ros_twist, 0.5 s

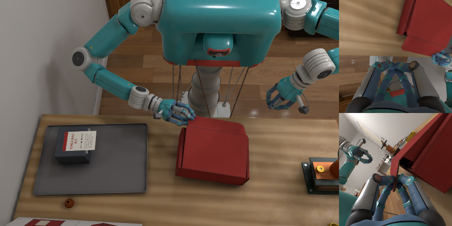R 386 -92 930, 37 93 -7, -15 -1 -99, 0, tips 0 -8 120, 6 0 123, 0 5 122, -13 0 121. L 373 175 1022, 6 -36 -93, 84 -49 24, 2, tips 0 8 121, 7 0 121, 0 -7 121, -7 0 121. Base. Camera 944 -151 1899, -51 -2 -86, -3 100 0

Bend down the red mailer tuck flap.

right_twist: {linear: {x: 0.044, y: -0.002, z: 0.055}, angular: {x: -0.03, y: -0.28, z: 0.00}}
right_gripper: {position: 0.000}
right_thumb: {thumb_x: 0.000, thumb_y: -0.002, thumb_z: 0.003}
right_index: {index_x: -0.002, index_y: 0.000, index_z: -0.003}
right_middle: {middle_x: 0.000, middle_y: 0.000, middle_z: -0.002}
right_ring: {ring_x: 0.000, ring_y: 0.000, ring_z: 0.002}
left_twist: {linear: {x: -0.026, y: -0.079, z: 0.020}, angular: {x: -0.10, y: -0.16, z: -0.67}}
left_gripper: {position: 0.000}
left_thumb: {thumb_x: 0.000, thumb_y: -0.005, thumb_z: -0.001}
left_index: {index_x: -0.005, index_y: 0.000, index_z: -0.002}
left_middle: {middle_x: 0.000, middle_y: 0.004, middle_z: -0.002}
left_ring: {ring_x: 0.005, ring_y: 0.000, ring_z: -0.003}
cmd_vel: {linear: {x: 0.000, y: 0.000}, angular: {z: 0.000}}
